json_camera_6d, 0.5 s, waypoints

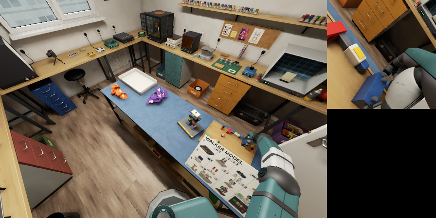R 661 257 868, 6 71 70, 55 -61 57, 40, tips 15 8 124, 15 81 125, 6 44 72. Base. Head 77 52. Camera 1688, 0 -62 -79
{"arm": {"position": [0.661, 0.257, 0.868], "rotation": [-0.832, -0.356, 0.425, 0.552, -0.608, 0.570], "gripper": 0.040, "thumb": [0.015, 0.008, 0.124], "index": [0.015, 0.081, 0.125], "middle": [0.006, 0.044, 0.072]}, "base": [0.000, 0.000, 0.000], "head": [1.349, 0.905]}

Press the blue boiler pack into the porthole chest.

{"arm": {"position": [0.658, 0.256, 0.869], "rotation": [-0.909, 0.099, 0.405, 0.215, -0.723, 0.657], "gripper": 0.038, "thumb": [0.016, 0.009, 0.124], "index": [0.015, 0.080, 0.125], "middle": [0.006, 0.044, 0.073]}, "base": [0.000, 0.000, 0.000], "head": [1.349, 0.906]}
